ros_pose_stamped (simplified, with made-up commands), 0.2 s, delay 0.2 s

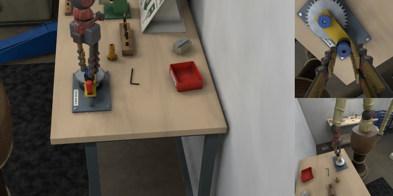R 487 -10 144, -1 -1 -100, 53 -85 0, 29. Camera 69 -1293 1181, 34 67 -66, 90 -44 1
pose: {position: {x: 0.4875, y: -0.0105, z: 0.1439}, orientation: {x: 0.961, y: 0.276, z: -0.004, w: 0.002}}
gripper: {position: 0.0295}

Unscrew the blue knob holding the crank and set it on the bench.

pose: {position: {x: 0.4880, y: -0.0108, z: 0.1444}, orientation: {x: 0.752, y: 0.659, z: -0.004, w: -0.003}}
gripper: {position: 0.0197}
